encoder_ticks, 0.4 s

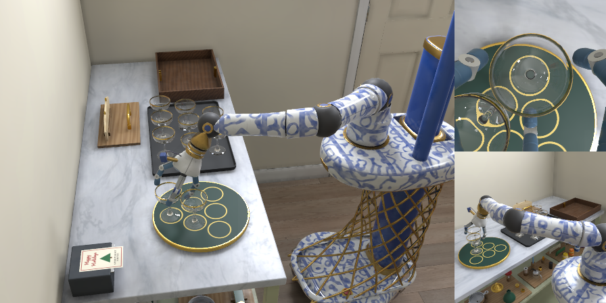R joints -40 78 -77 65 92 58 80, 775 113 108, 51 8 -86, -27 -93 -25, 97, tips 0 -57 146, 49 29 147, -48 28 147. Torso joints 586. Camera 924 1262 1135, -22 -77 -60, -96 26 1
1592,2934,1172,2792,3100,2707,2959,97,0,-57,146,49,29,147,-48,28,147,586

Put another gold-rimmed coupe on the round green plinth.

1572,2911,1164,2831,3094,2719,2942,97,0,-56,147,49,28,147,-48,28,147,586
